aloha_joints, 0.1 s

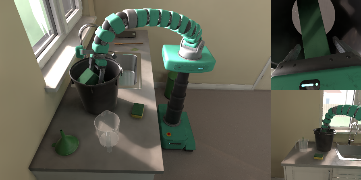R joints 39 21 12 6 -9 25 -6, 453 -647 214, 16 -23 -96, 82 57 0, 110. Torso joints 438. Camera 1251 -433 799, -76 1 -65, -1 100 3
[0.684, 0.361, 0.208, 0.105, -0.163, 0.441, -0.105, 1.00, 0.438]

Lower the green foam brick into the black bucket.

[0.685, 0.355, 0.206, 0.104, -0.169, 0.449, -0.103, 1.00, 0.438]
